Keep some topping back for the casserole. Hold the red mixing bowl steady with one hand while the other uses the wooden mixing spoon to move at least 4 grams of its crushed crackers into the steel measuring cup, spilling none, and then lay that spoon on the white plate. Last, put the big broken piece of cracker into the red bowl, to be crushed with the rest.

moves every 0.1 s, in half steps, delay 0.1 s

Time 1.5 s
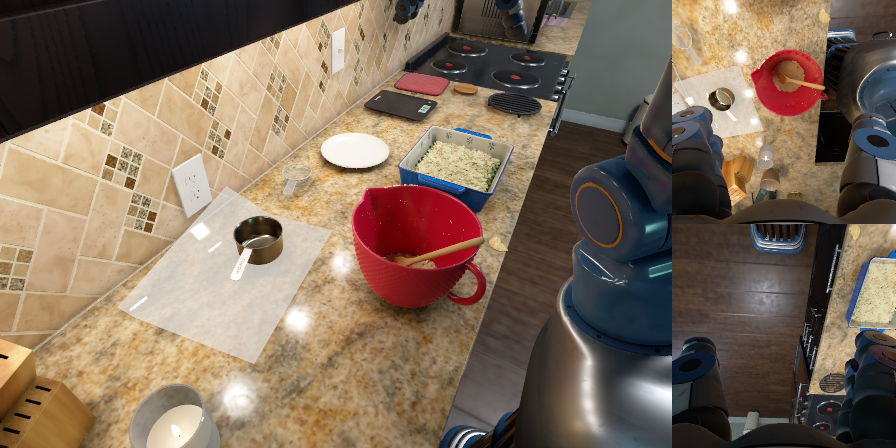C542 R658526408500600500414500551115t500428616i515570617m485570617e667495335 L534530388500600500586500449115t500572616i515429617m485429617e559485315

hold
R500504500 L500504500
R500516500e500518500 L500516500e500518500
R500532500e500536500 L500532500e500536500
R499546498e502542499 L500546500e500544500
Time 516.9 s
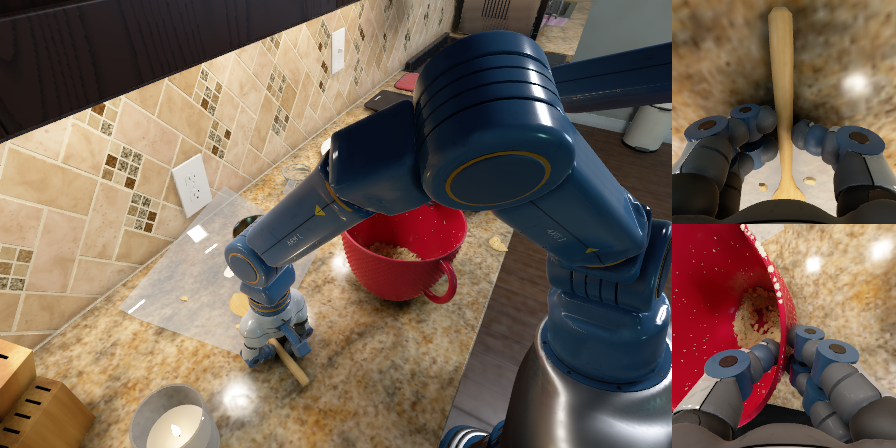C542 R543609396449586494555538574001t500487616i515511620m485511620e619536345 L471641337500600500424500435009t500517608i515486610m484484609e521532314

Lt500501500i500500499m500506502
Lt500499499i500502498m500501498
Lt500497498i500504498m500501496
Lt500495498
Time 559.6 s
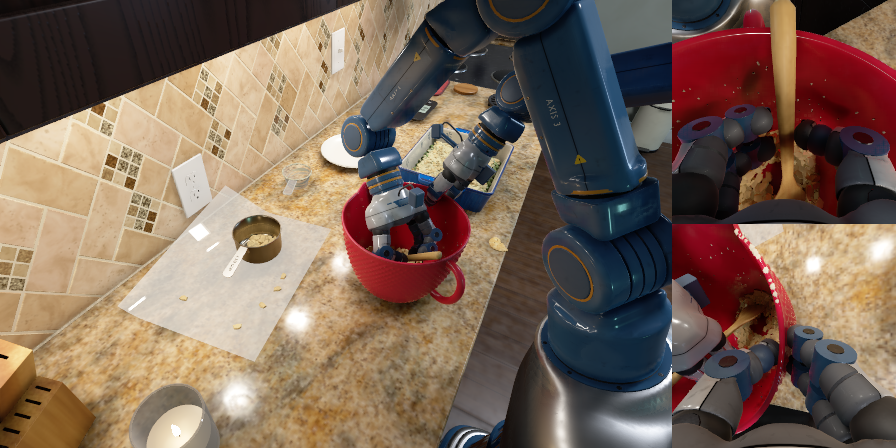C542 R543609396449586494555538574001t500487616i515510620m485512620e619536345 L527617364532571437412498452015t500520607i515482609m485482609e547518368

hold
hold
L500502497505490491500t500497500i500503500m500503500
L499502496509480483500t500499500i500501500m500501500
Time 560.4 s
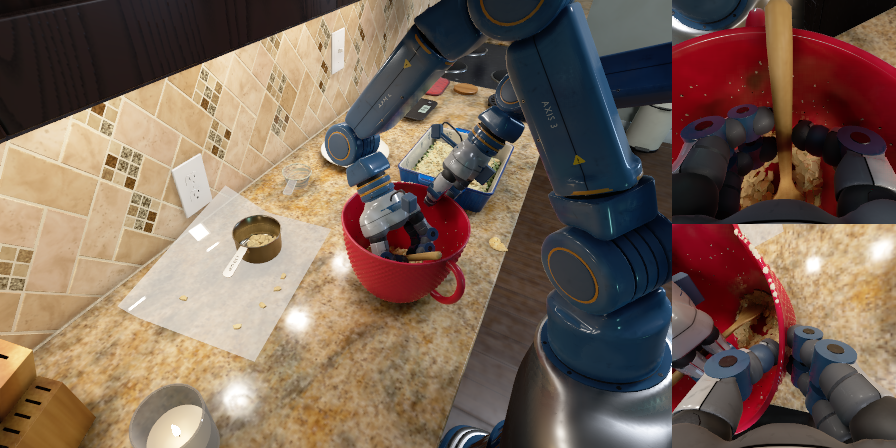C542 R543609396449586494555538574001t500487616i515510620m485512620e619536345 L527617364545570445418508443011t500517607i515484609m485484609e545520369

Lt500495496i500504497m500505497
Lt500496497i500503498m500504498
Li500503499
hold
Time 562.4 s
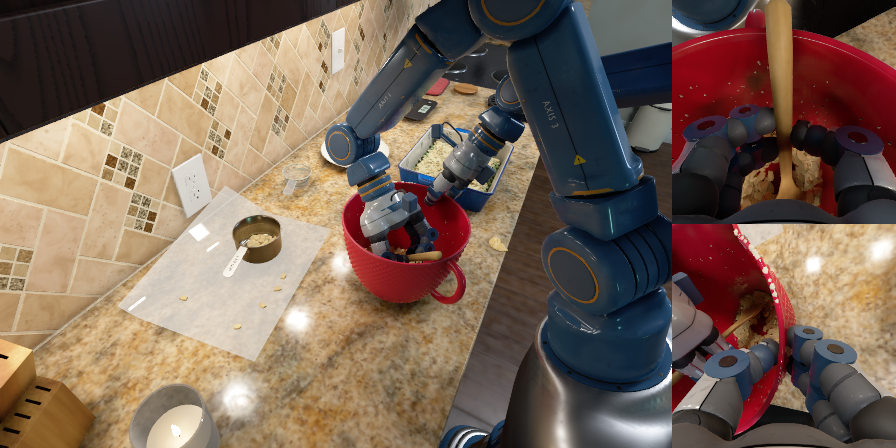C542 R543609396449586494555538574001t500487616i515510620m485512620e619536345 L527617364544570445418507444009t500516607i515485608m485485608e545519369

Li500502499m500502499
Lt500498499
hold
hold
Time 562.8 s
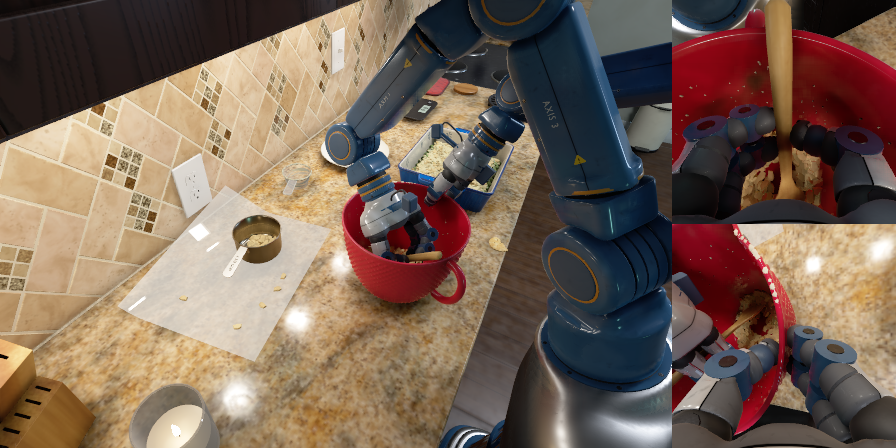C542 R543609396449586494555538574001t500487616i515510620m485512620e619536345 L527617364544570445418507444009t500516607i515485609m485485609e545519369

hold
hold
Li500501500
hold
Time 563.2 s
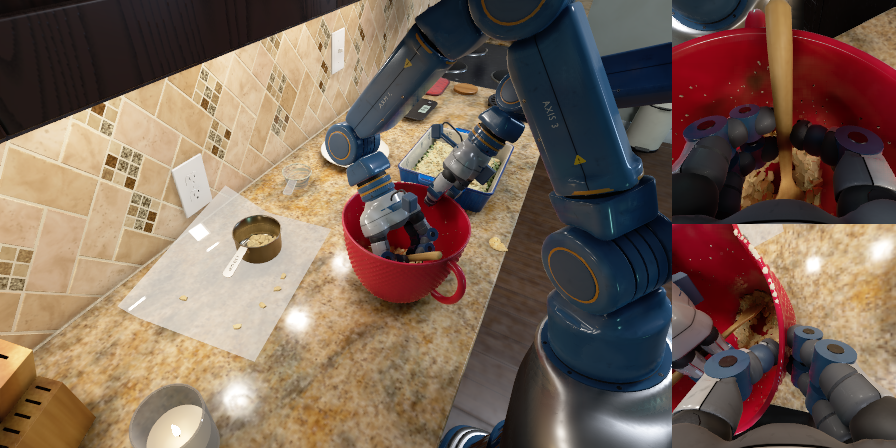C542 R543609396449586494555538574001t500487616i515510620m485512620e619536345 L527617364544570445418507444009t500516607i515485609m485485609e545519369

hold
Lm500501499
hold
hold
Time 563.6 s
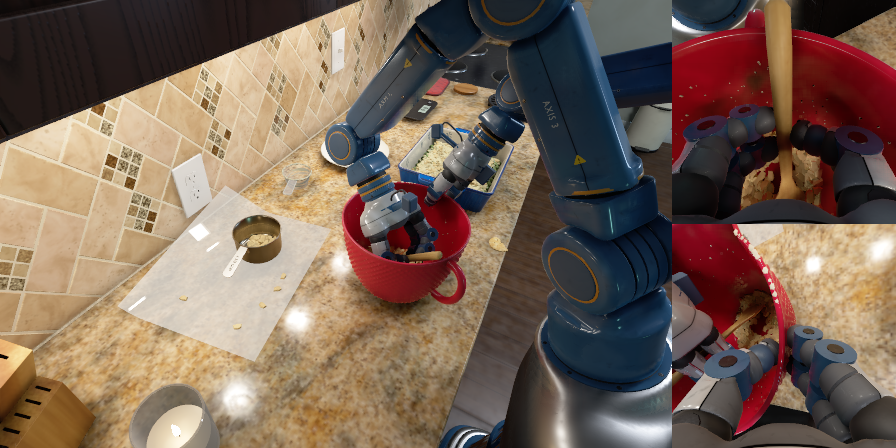C542 R543609396449586494555538574001t500487616i515510620m485512620e619536345 L527617364544570445418507444009t500516607i515485609m485485609e545519369

hold
hold
hold
hold
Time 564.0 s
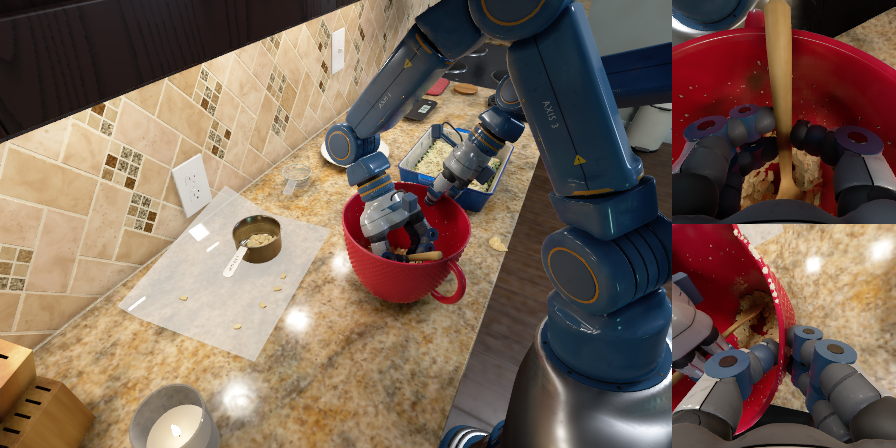C542 R543609396449586494555538574001t500487616i515510620m485512620e619536345 L527617364544570445418507444009t500516607i515485609m485485609e545519369

hold
Lt500499499
Lt500499500i500501500m500501500
Lt500501500i500499500m500499500
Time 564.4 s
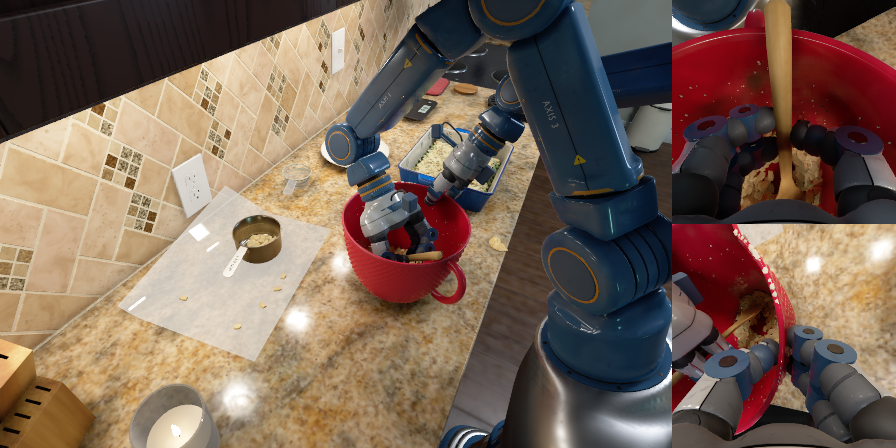C542 R543609396449586494555538574001t500487616i515510620m485512620e619536345 L527617364544570445418507444009t500516607i515485609m485485609e545519369

Lt500502500i500498500m500498500
L500500500
hold
hold
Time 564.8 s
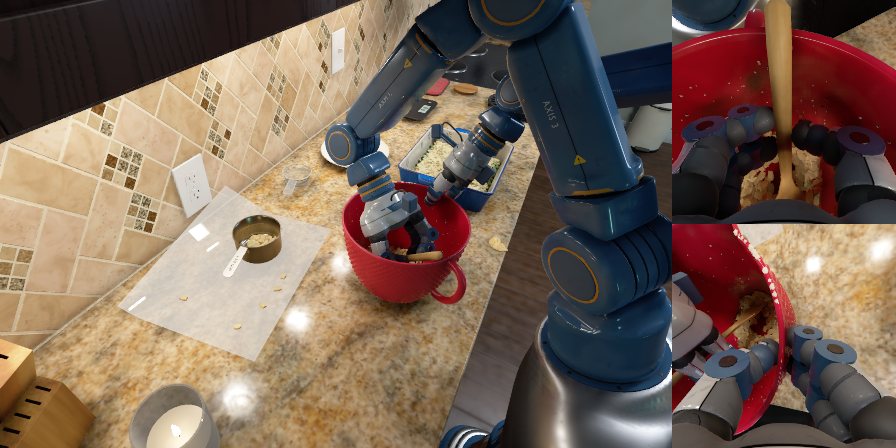C542 R543609396449586494555538574001t500487616i515510620m485512620e619536345 L527617364544570445418507444012t500518607i515484609m485483609e545519369

Li500499500
Lt500501500
L501500502
L502498503499500498500
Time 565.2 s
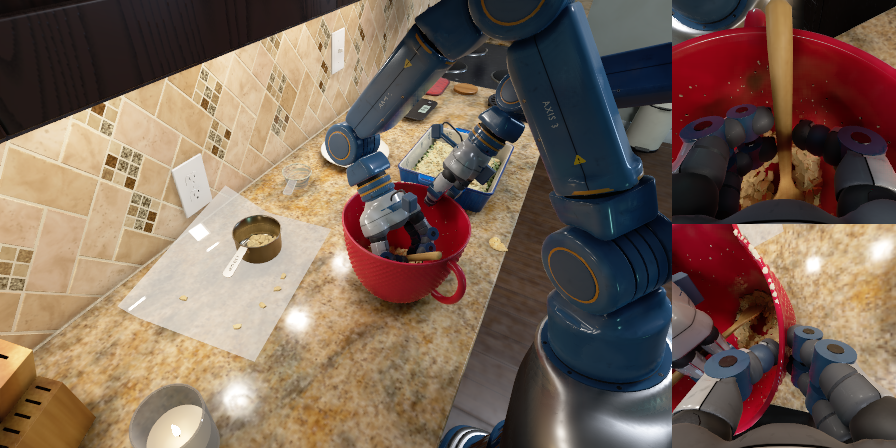C542 R543609396449586494555538574001t500487616i515510620m485512620e619536345 L527617364544570445418507444013t500518607i515483609m485483609e545519369

L502498503
hold
L503500500
hold
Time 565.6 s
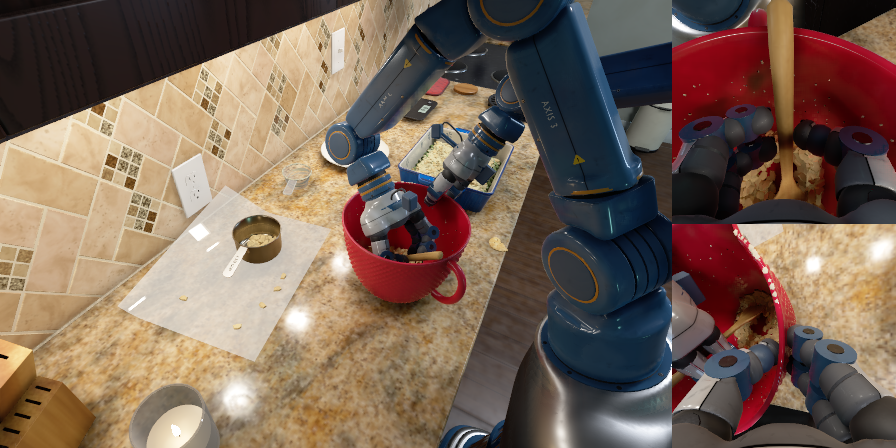C542 R543609396449586494555538574001t500487616i515510620m485512620e619536345 L527617364545570444418508444014t500519607i515482609m485483609e545520370

L500498500
hold
hold
hold
